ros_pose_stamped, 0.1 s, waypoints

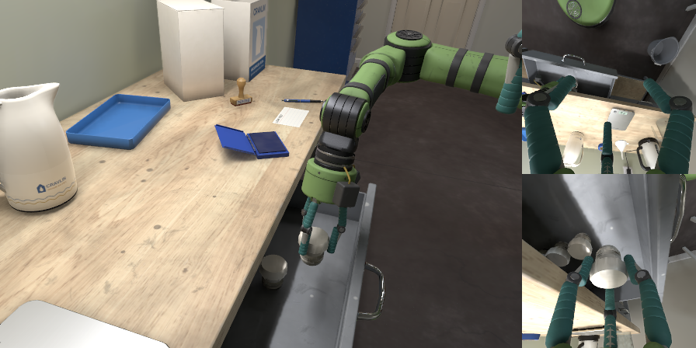R 511 -290 132, 22 15 -97, -84 53 -11, 53. L 476 -7 482, 0 0 -100, 0 100 0, 102. Camera 820 153 594, -35 -78 -52, -92 39 4
right_pose: {position: {x: 0.5112, y: -0.2897, z: 0.1322}, orientation: {x: -0.486, y: 0.864, z: 0.011, w: 0.131}}
right_gripper: {position: 0.0527}
left_pose: {position: {x: 0.4765, y: -0.0066, z: 0.4817}, orientation: {x: 0.000, y: 1.000, z: 0.000, w: 0.000}}
left_gripper: {position: 0.1020}

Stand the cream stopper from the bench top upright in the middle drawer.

right_pose: {position: {x: 0.5106, y: -0.2901, z: 0.0926}, orientation: {x: -0.485, y: 0.864, z: 0.011, w: 0.132}}
right_gripper: {position: 0.0429}
left_pose: {position: {x: 0.4767, y: -0.0067, z: 0.4816}, orientation: {x: 0.000, y: 1.000, z: 0.000, w: 0.000}}
